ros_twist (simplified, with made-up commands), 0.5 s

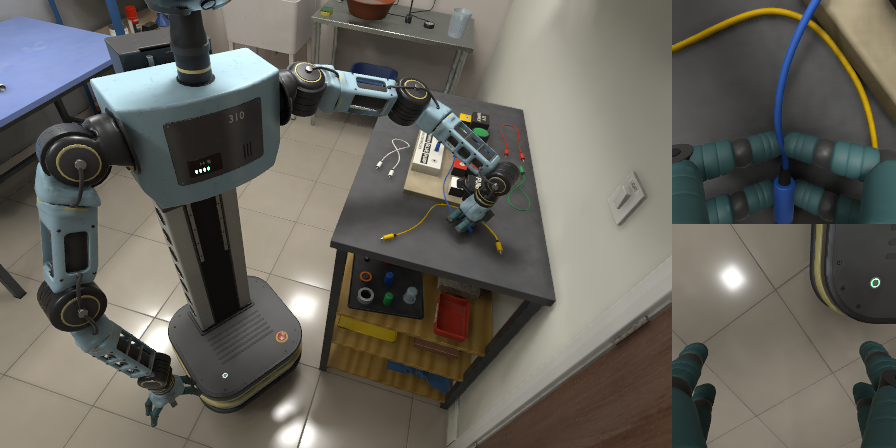R 203 -291 449, 0 0 -100, 0 100 0, 112, tips 19 -66 131, 19 66 131, -19 66 131, -19 -66 131. L 420 569 846, -21 2 -98, 13 99 -1, 0, tips 19 6 108, 19 -7 108, -19 -11 106, -19 12 106. Base. Camera 721 -261 1612, -49 50 -72, 64 76 9

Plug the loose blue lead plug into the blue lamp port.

right_twist: {linear: {x: 0.000, y: 0.001, z: 0.000}, angular: {x: 0.00, y: 0.00, z: 0.00}}
right_gripper: {position: 0.112}
right_thumb: {thumb_x: 0.000, thumb_y: 0.000, thumb_z: 0.000}
right_index: {index_x: 0.000, index_y: 0.000, index_z: 0.000}
right_middle: {middle_x: 0.000, middle_y: 0.000, middle_z: 0.000}
right_ring: {ring_x: 0.000, ring_y: 0.000, ring_z: 0.000}
left_twist: {linear: {x: -0.018, y: 0.025, z: 0.155}, angular: {x: -0.08, y: -0.12, z: 0.23}}
left_gripper: {position: 0.000}
left_thumb: {thumb_x: 0.000, thumb_y: 0.012, thumb_z: 0.013}
left_index: {index_x: 0.000, index_y: -0.019, index_z: 0.021}
left_middle: {middle_x: 0.000, middle_y: -0.018, middle_z: 0.019}
left_ring: {ring_x: 0.000, ring_y: 0.019, ring_z: 0.019}
cmd_vel: {linear: {x: 0.000, y: 0.000}, angular: {z: 0.000}}
